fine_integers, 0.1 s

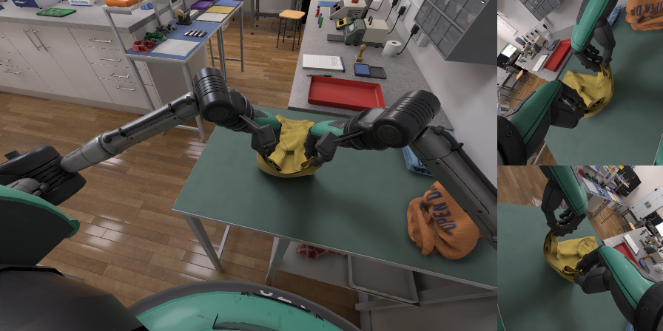R 423 -52 1045, -1 0 -100, 81 59 -1, 0, tips 17 44 122, 22 59 125, 4 58 124, -13 53 122, -28 55 109. L 417 73 1047, 0 -1 -100, -83 56 -1, 0, tips 15 -48 120, 22 -56 125, 5 -55 124, -13 -53 122, -28 -55 109. Base. Head 15 50. Camera 87 20 1414, 60 17 -78, 26 -97 -1
42291,-5170,104526,-14174,-27976,97,0,1670,4423,12208,2188,5870,12519,433,5775,12426,-1270,5305,12195,-2763,5498,10935,41697,7306,104655,14722,-27726,123,0,1503,-4780,12020,2187,-5571,12455,458,-5531,12402,-1267,-5291,12157,-2772,-5493,10893,0,0,0,2632,8717

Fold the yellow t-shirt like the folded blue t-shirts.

44882,-5097,106094,-14195,-27984,69,0,1841,6723,11000,1993,4357,11884,439,5135,12149,-1270,5297,12195,-2756,5494,10936,44289,7377,106222,14750,-27745,149,0,1879,-6575,11050,2017,-4191,11871,463,-5039,12143,-1266,-5278,12155,-2767,-5489,10894,5,-7,3,2628,8717
